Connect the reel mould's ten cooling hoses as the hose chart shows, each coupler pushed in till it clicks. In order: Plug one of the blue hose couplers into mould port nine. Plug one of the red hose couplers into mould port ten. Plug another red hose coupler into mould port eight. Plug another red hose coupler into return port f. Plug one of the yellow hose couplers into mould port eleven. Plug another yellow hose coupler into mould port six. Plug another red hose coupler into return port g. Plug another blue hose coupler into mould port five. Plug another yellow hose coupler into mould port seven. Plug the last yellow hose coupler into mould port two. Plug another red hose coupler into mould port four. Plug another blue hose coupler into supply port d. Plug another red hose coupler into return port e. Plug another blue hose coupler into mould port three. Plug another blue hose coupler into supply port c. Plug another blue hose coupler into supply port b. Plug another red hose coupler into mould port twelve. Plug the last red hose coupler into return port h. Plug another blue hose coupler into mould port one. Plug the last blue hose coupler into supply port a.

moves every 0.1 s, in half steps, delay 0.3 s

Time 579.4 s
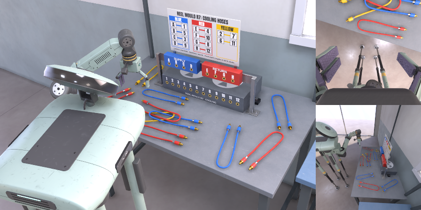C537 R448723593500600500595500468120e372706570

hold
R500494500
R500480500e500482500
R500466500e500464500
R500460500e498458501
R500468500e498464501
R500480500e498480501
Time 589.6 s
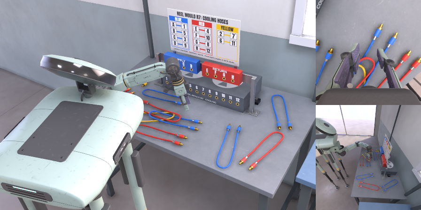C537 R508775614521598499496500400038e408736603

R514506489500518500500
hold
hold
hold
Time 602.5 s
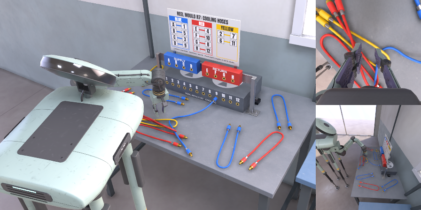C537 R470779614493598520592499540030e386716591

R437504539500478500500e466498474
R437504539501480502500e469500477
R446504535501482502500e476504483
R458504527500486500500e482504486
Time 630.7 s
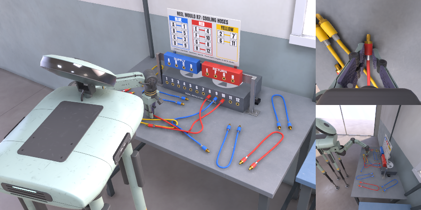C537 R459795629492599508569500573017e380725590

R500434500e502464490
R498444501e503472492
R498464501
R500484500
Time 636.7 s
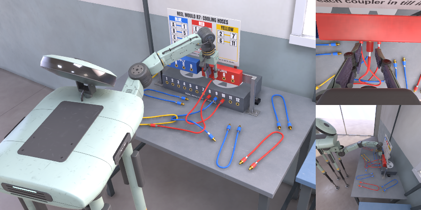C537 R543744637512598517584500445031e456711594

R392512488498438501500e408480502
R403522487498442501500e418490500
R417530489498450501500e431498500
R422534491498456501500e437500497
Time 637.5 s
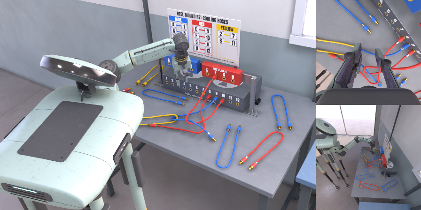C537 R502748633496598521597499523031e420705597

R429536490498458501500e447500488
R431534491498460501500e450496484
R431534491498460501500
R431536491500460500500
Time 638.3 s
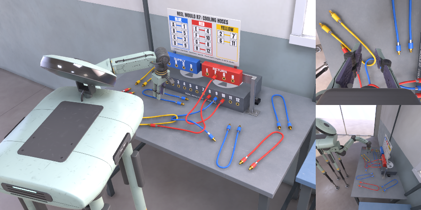C537 R471764629485598514566499575031e396707592

R430534489500460500500e455504475
R429536490500460500500e451508472
R429536490500458500500
R431536491498460501500
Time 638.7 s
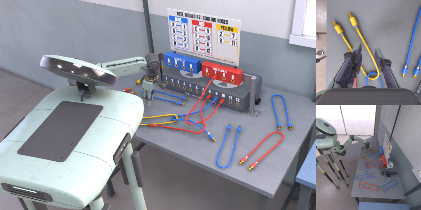C537 R456771627481598508540500592031e385708588

R443530492498466501500
R454524493501472502500
R474512497
R491504500500496500500
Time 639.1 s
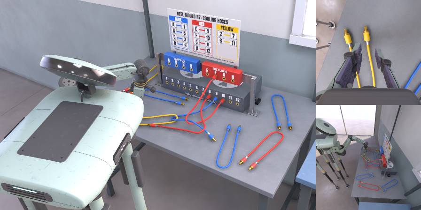C537 R441779625480598502511500599031e375711582

R500500500
hold
R502502499
R503518501
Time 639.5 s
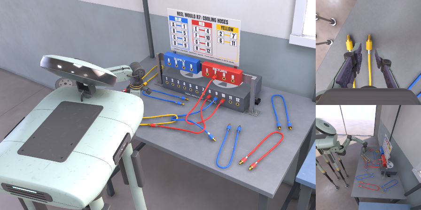C537 R436781624480598500501500600031e371712579

R501536502500498500500e503510507
R501546502
R501548502
R501542502
R500534500
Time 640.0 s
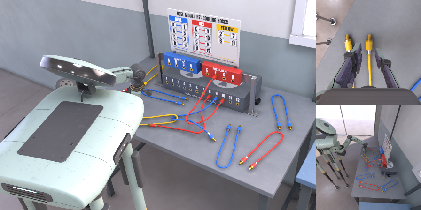C537 R437785624479598500500500600031e371713580

R500518500
R500506500
hold
R500502500499500498470
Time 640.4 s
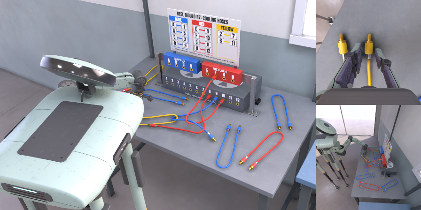C537 R437794624479598500500500600031e371718582

hold
hold
hold
hold
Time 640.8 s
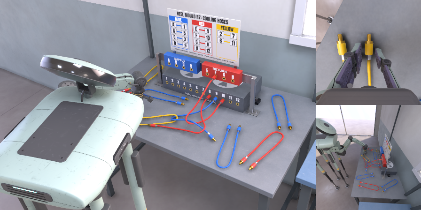C537 R437795624480598500500500600030e371718582

hold
hold
hold
hold
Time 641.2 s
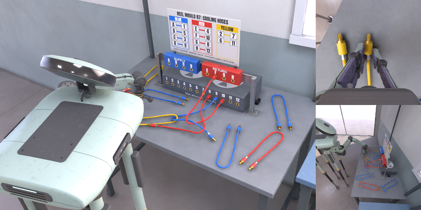C537 R437795624480598500500500600017e371719582

hold
R500490500
R500474500
R500452500e503472492
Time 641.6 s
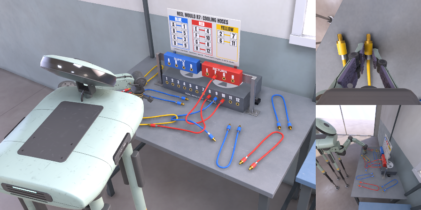C537 R437795624480598500500500600017e371719582

R498434501e506462488
R500432500
R500446500
R500466500
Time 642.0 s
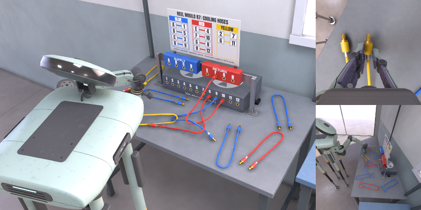C537 R437788624480598500500500600017e371716581

R500486500
hold
hold
R508482489500508500500
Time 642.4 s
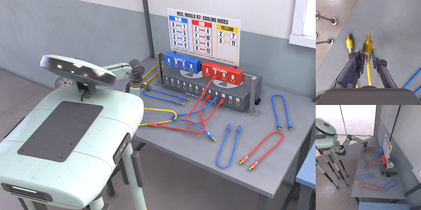C537 R437777624480598500500500600017e371710579

R518460478500518500500
R530434461500530500500
R537418449498538501500e511460486
R547414437500544500500
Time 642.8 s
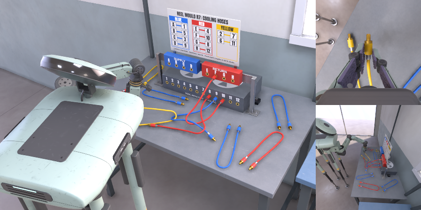C537 R438775623480598501504500600017e371709578

R554424432500546500500
R564446420498548501500
R575472415498548501500
R590490424497552499500e555520554
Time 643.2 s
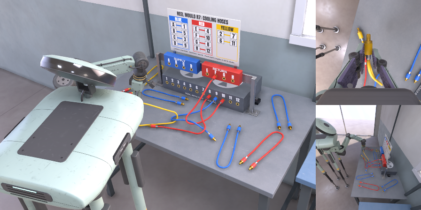C537 R447758611481598507533499594017e373702575

R603498442497554499500e577526567
R613502477497554499500e595514563
R616502506497552499500e600506552
R621500522499552498500e602510546
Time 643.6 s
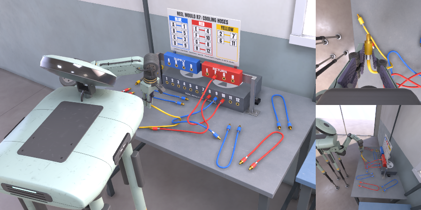C537 R464752594485598514566500575017e381700581

R622502528501554497500e601514538
R623502530501554497500e599518530
R619500531501552497500e595520523
R618500534501552497500e595518517
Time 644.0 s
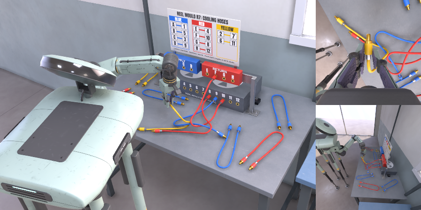C537 R489752595490598518590501545017e403702592

R618502537501552497500e592520511
R619502536501552497500e594522506
R618506537501552497500e594526501
R609526537501552497500e582534500
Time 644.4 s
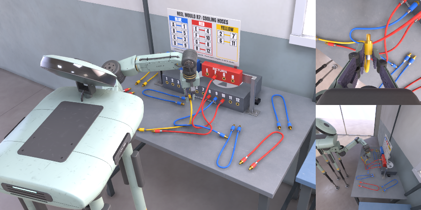C537 R515752601498598519600501507017e425706597

R600552536501554497500e572544501
R584578533501550497500e559552503
R568594530501540497500e542558504
R554600529501528497500e535556503
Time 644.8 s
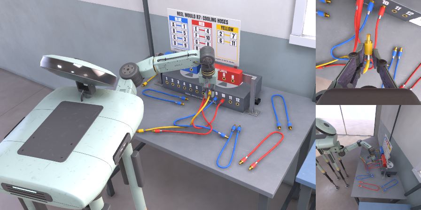C537 R540756608506598518594501467017e445712598

R545592529501516497500
R534576530
R523554529
R510528520
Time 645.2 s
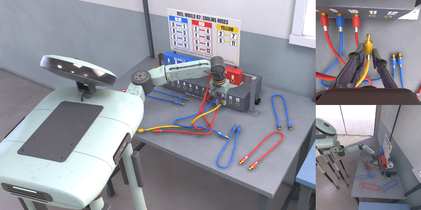C537 R554775614511598516582500443017e457723598

R502510508502500499500
hold
hold
hold
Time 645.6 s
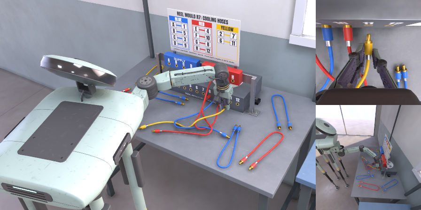C537 R558785618512598516581500441017e462730597

hold
hold
hold
hold
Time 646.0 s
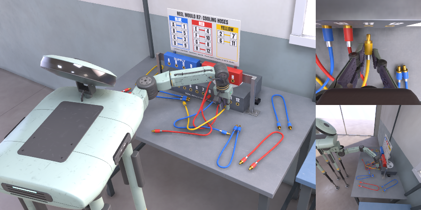C537 R558785618512598516581500441017e461730597

hold
hold
R506498508
R512498516
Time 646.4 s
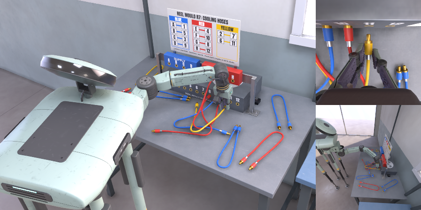C537 R558785618512598516581500441017e461730597

R514498520
R513500518
R513500518
R515500522503498496500
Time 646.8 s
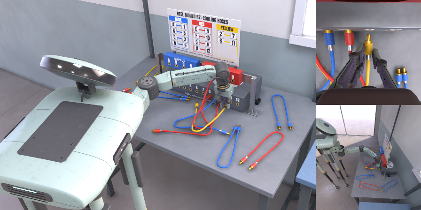C537 R560785621511598516581500441017e463731597

R517500527505498496500
R517500527506500495500
R517500527
hold
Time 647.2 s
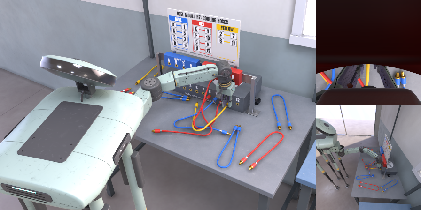C537 R562785623511598515581500442017e467732595

hold
R505500511505500496500
R499498503501500497513e491490504
R498498501
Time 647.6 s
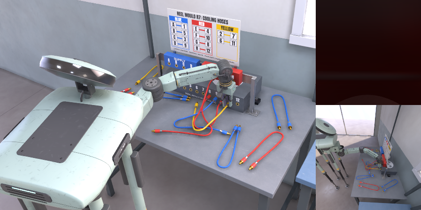C537 R563785624511598515581500442017e469732594

R500500500502500499500
hold
R500496500
R497476499
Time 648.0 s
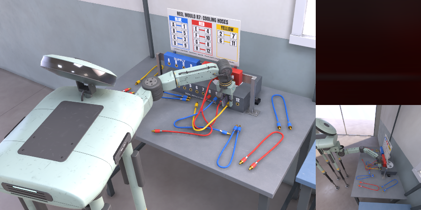C537 R562784625511598515581500442026e468731595

R496452497
R491420491500498500500
R482396486500494500500e490446494
R473386480500492500500e479434493
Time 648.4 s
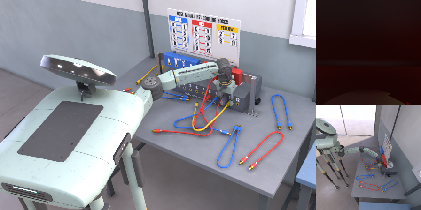C537 R562781624511598516581500442030e468730594

R463388473500492500500
R450400464500492500500
R435412453500490500500
R419436442498490501500e423458510
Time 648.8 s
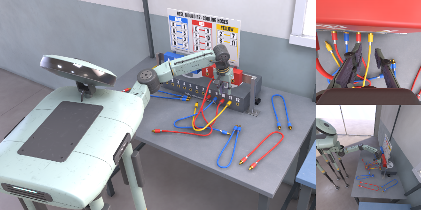C537 R558759621511598517584500445030e465719593

R409460435498492501500e410466512
R403480431498492501500e406478512
R398492431498490501500e407486509
R394500447499488503500e405490506
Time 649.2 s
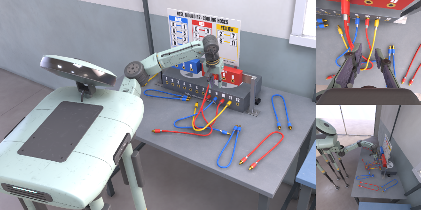C537 R543743610511598518587500451030e452709595

R397502470499486503500e408496502
R431502531496486502500e439506503
R472502589496488502500e476512505
R502504619498488501500e510514506
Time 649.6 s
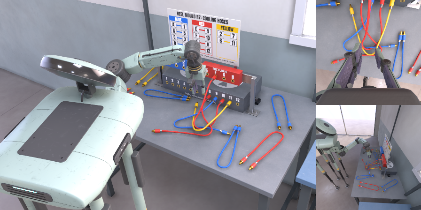C537 R520741598509598520591500458030e431705597

R518504620500490500500e534512506
R525502621500492500500e547512506
R526508614502492499500e551510504
R520534588502492499500
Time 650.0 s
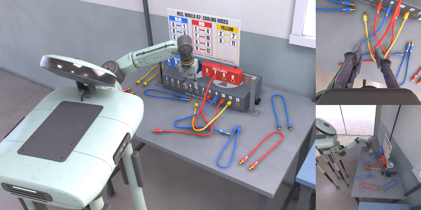C537 R515741616507598519594499467030e424707598

R513562556503494501500
R507578528503496501500
R502582508504496498500
R500582500502496499500e481536511
